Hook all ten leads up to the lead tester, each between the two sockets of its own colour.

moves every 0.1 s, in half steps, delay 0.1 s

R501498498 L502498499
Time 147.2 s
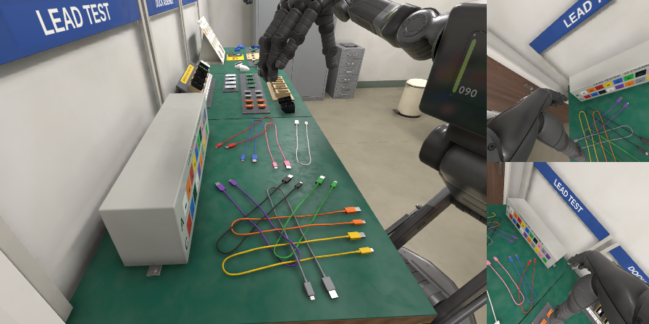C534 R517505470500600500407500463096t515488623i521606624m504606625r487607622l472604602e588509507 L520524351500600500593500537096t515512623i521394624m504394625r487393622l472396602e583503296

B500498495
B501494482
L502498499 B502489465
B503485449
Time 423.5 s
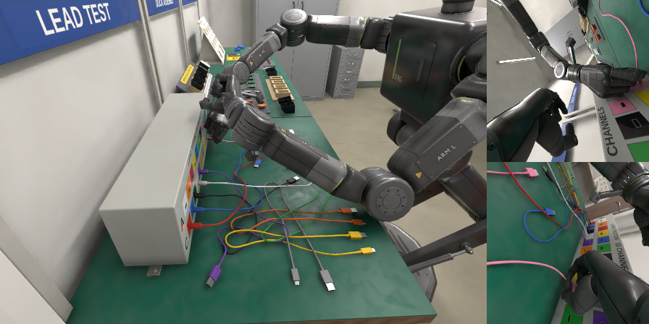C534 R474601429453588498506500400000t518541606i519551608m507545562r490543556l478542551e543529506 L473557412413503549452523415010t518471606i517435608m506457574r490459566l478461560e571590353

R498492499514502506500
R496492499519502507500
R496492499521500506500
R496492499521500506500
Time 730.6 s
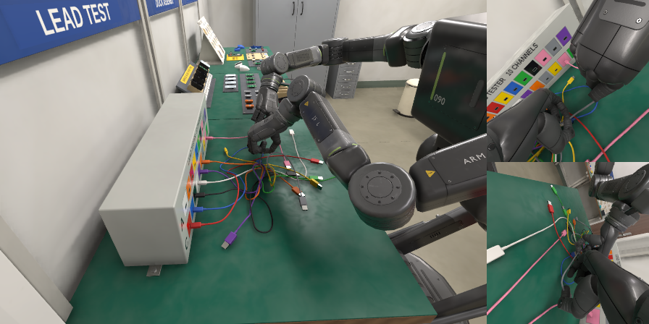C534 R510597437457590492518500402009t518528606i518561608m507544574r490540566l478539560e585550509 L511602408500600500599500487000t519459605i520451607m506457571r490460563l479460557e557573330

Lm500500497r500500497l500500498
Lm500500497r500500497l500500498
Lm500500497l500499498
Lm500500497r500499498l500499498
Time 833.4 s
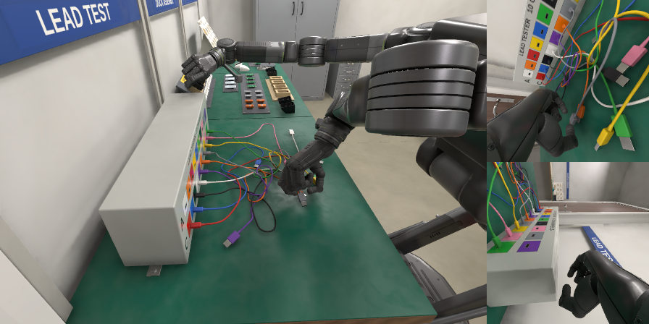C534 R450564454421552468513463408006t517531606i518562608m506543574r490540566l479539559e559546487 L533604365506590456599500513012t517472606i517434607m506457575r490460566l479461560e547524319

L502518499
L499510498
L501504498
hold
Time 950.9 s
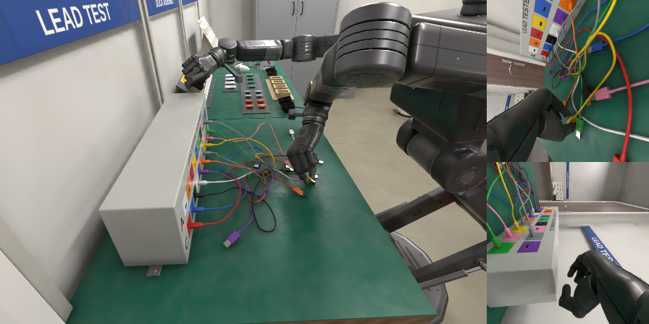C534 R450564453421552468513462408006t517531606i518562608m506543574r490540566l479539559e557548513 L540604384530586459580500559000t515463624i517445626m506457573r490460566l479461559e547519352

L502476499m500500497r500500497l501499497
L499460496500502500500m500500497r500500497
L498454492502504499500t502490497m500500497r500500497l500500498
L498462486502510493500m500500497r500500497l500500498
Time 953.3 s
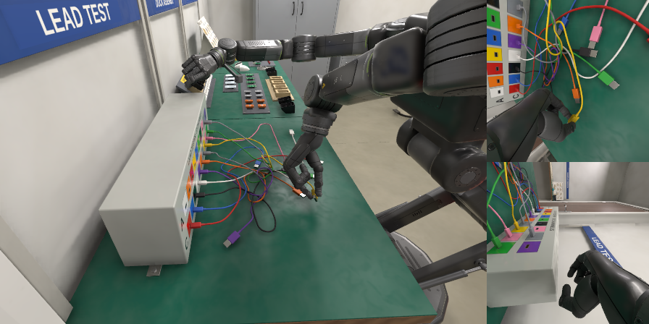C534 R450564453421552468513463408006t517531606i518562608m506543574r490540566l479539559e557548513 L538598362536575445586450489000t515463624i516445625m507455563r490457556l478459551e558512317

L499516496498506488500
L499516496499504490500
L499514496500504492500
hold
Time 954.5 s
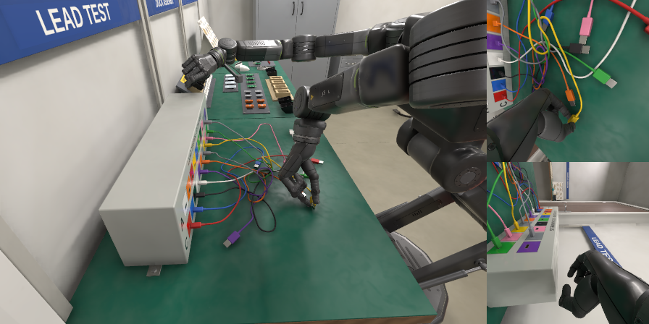C534 R450564453421552468513463408006t517531606i518562608m506543574r490540566l479539559e557548513 L537603361541570442580441486000t515463624i516445625m507455563r490457556l478459551e557515319

Lt501501500i500499500
Lt500501500i500498500
Lt500502500i500497500
L502498499t500502500i500497500
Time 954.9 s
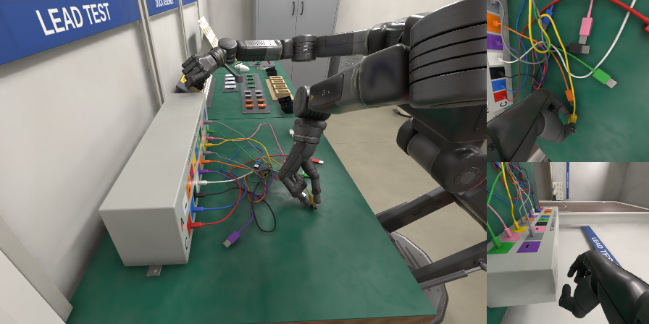C534 R450564453421552468513463408006t517531606i518562608m506543574r490540566l479539559e557548513 L537603361541570442580441486001t515465625i516443625m507455563r490457556l478459551e557515319

Lt500508500i499490500m500502503r500502503l500501502
Li498488500m500501504r500503504l500502505
Li498487501m500501507r500500505l500501504
Lt499501500i498488501m500500504r500501504
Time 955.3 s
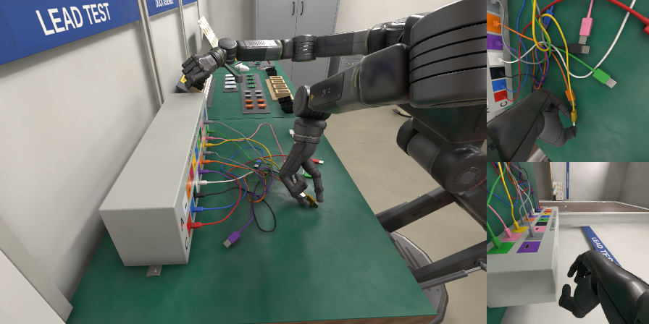C534 R450564453421552468513463408006t517531606i518562608m506543574r490540566l479539559e557548513 L537603361541570442580441486010t515472625i516439624m507456566r490459559l478460555e557515319

Li499488502r500500502l501500502
L499500498m499500502r500500502
L499498498i498488502r500500502l500500502
L501496498i498487502m500500502r500500502l500500502
L501496498m500500502r500500502
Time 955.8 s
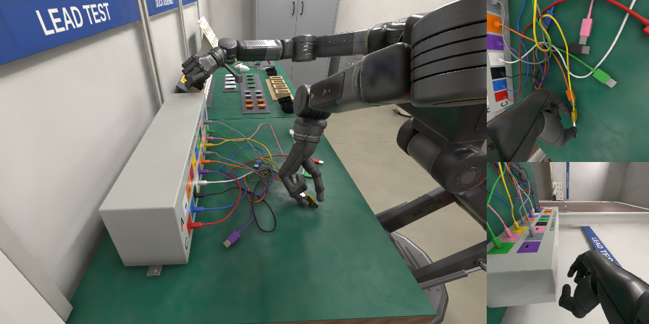C534 R450564453421552468513463408006t517531606i518562608m506543574r490540566l479539559e557548513 L537602361541570442580441486011t515473625i516436624m506456570r490459563l479460557e557515319

L501496498i498489502m500500502r500500502
L501488498i499490502m500500502l500501501
L501474498501500504500m500500502
L504468499501500510500i499494501
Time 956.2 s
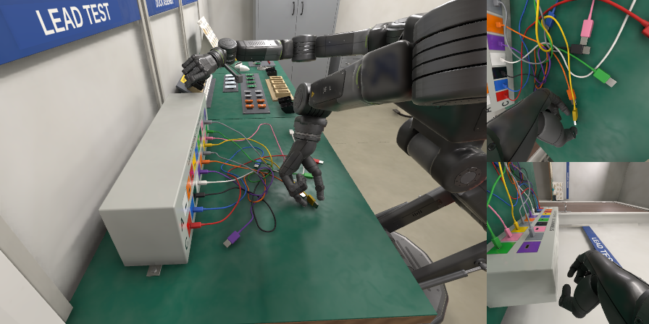C534 R450564453421552468513462408006t517531606i518562608m506543574r490540566l479539559e557548513 L537601361541570442580441486015t515473625i514430626m506456573r490459566l478461559e557514319

L506472500502500520500i500504500l501500500
L507482504502500527500i501509499
L507486504503500530500i501509499e508482498
L507488504504500532500
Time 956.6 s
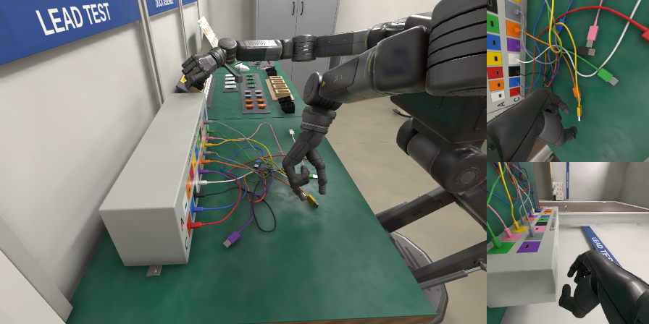C534 R450564453421552468513463408006t517531606i518562608m506543574r490540566l479539559e557548513 L537596362532575442586451485015t515473625i514428626m506456574r490459566l479461559e559511317

L507488502504500534500
L509490502502500535500
L509488502502502533500
L507488504504502532500
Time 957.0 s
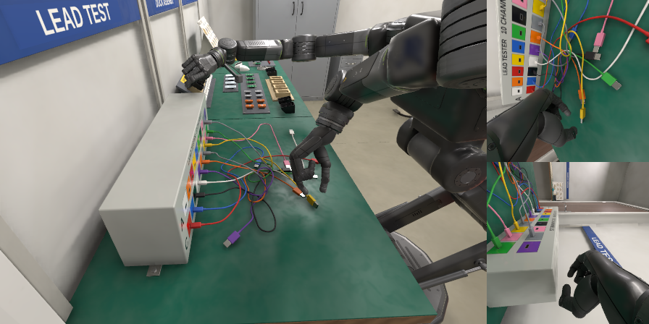C534 R450564453421552468513463408006t517531606i518562608m506543574r490540566l479539559e557548513 L538594362514582444595473484013t515473625i515433626m506456574r490459566l479461559e560508316

L507488504504500532500
L507490504502500529500e492498515
L505492503502500520500
L504494501502500512500
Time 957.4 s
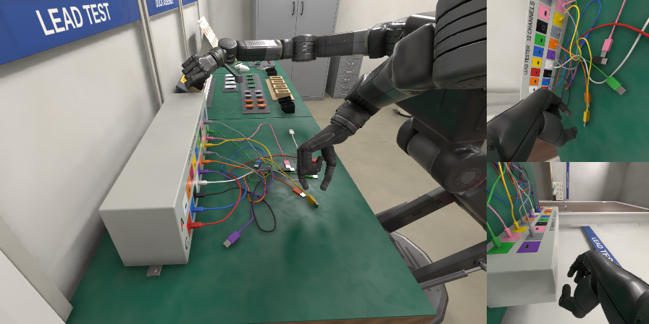C534 R450564453421552468513462408006t517531606i518562608m506543574r490540566l479539559e557548513 L538593363496584446598494483013t515473625i515433626m506456574r490459566l479461559e559509317

L502496499500500506500
hold
L501498498
hold
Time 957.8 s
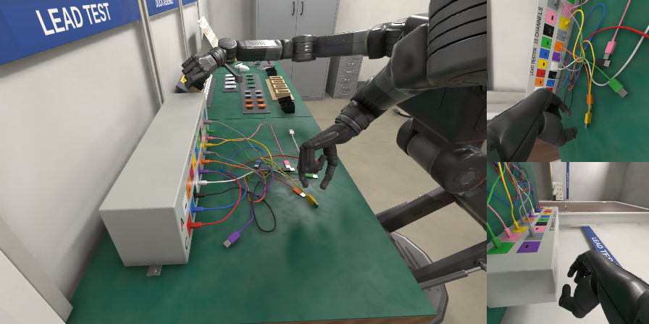C534 R450564453421552468513463408006t517531606i518562608m506543574r490540566l479539559e557548514 L538592364491584446599500483013t515473625i515433626m506456574r490459566l479461559e559508319

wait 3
L500500500500492500500t500497500i500504500
L498504499498484501500t501493498i501508498m500500499r500500499
L496506499498476501500t500498500i500503500m500500501r500501500
L494508500498472499500t500496499i500504499m499500500
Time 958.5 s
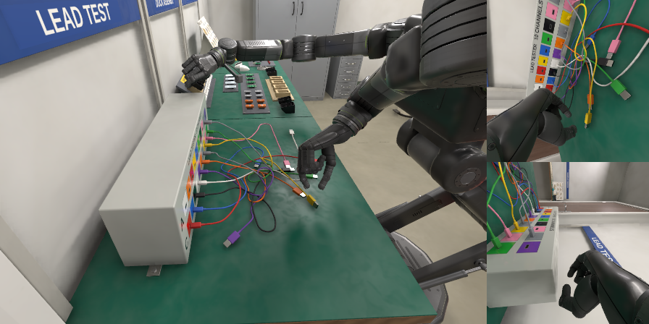C534 R450564453421552468513463408006t517531606i518562608m506543574r490540566l479539559e557548514 L538593363495583445599500490006t515468624i516439625m506456574r490459566l479461559e558509320

L494508500498470499500t501489497i502511497m500500498r500500498l500500498
L494508500496470499500t501500500i500501500m500499500r500499500l500500501
L493508498496470501500t501494498i501506498m500500499r500499499l500500499
L491506498498470501500t499506502i498494502m500500501r500500501l500500501e488512522
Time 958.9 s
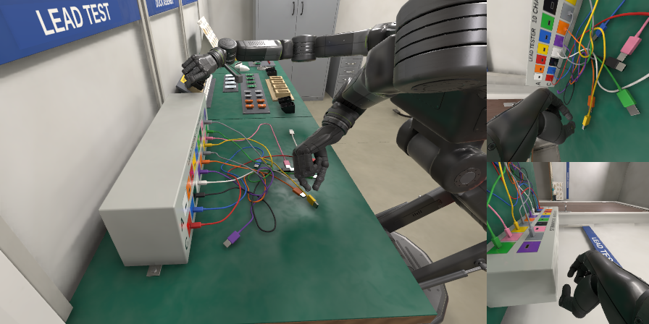C534 R450564453421552468512463408006t517531606i518562608m506543574r490540566l479539559e557548514 L537594364505582444600499508000t516462622i517445623m506456573r490460565l479461559e554513325

L491506498498470501500i499495502e489514524
L493506498498470501500t499505502i499494502m500500501e489514520
L496510499498472499500
L494508500498478501500
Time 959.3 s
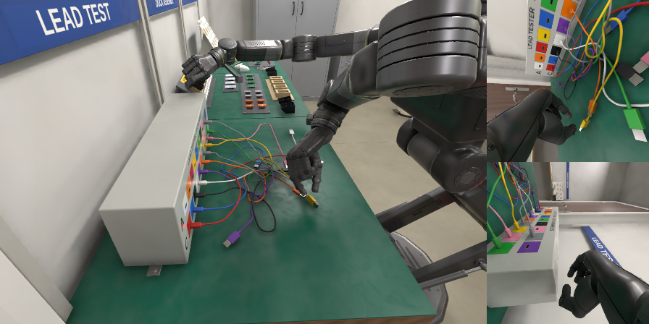C534 R450564453421552468513462408006t517531606i518562608m506543574r490540566l479539559e557548513 L535596364518581445595500531005t515468624i515439626m506456574r490460566l479461559e552516329

L496514499498484501500
L499518498498490501500
L501514498
hold
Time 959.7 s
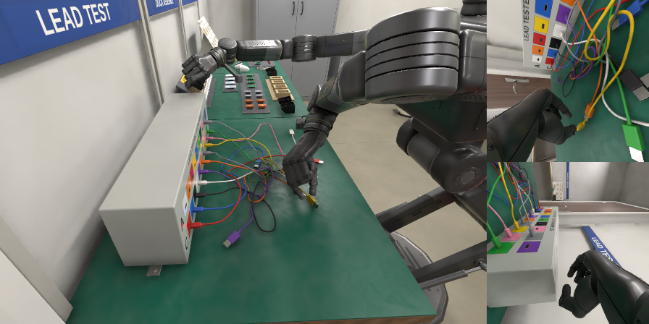C534 R450564453421552468513462408006t517531606i518562608m506543574r490540566l479539559e557548514 L534599364524581446591500541005t515468625i515439626m506456574r490460566l479461559e550519332

hold
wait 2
L500500500t500501500i500498500
L500502500
L501504502
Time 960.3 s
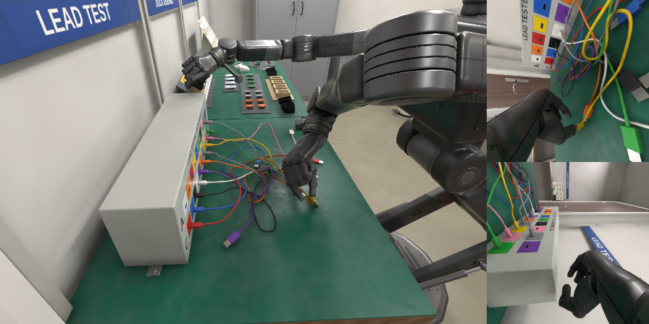C534 R450564453421552468513463408006t517531606i518562608m506543574r490540566l479539559e557548514 L534600364524581446591500541006t515468625i516438626m506456574r490460566l479461559e550520332

L502504499
L506504500
L509502502
L511502501t502500500
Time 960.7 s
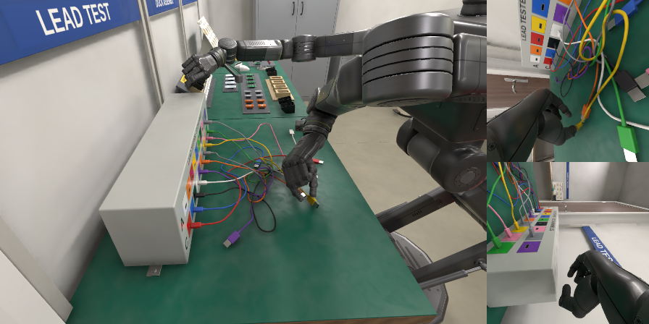C534 R450564453421552468513462408006t517531606i518562608m506543574r490540566l479539559e557548514 L535601364524581446591500541008t514469625i516437626m506456574r490460566l479461559e550520333

L511502503
L511504503e498494513
L511504503t502500500e498490513
L511504501e498486515
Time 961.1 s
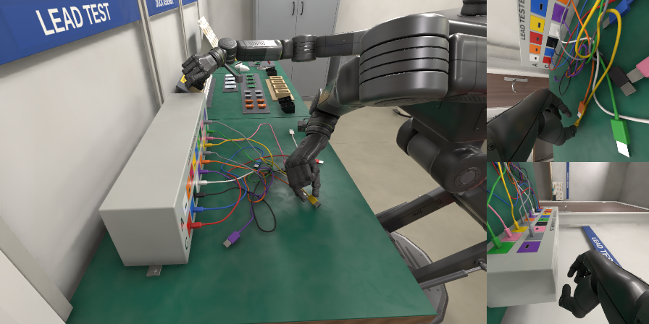C534 R450564453421552468513463408006t517531606i518562608m506543574r490540566l479539559e557548513 L536601365524581446591500541008t514470625i516437626m506456574r490460566l479461559e550521334

L511506501e498490515
L509506502e498494513
L509508502
L506508500
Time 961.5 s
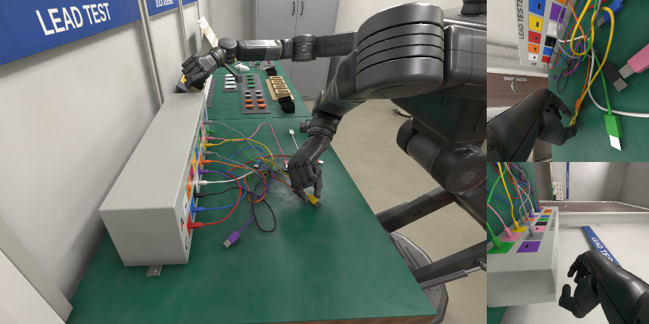C534 R450564453421552468513462408006t517531606i518562608m506543574r490540566l479539559e557548513 L538603366524581446591500541008t516470625i516437626m506456574r490460566l479461559e549518337

L506506500t499500500
hold
L504502499
L504502499
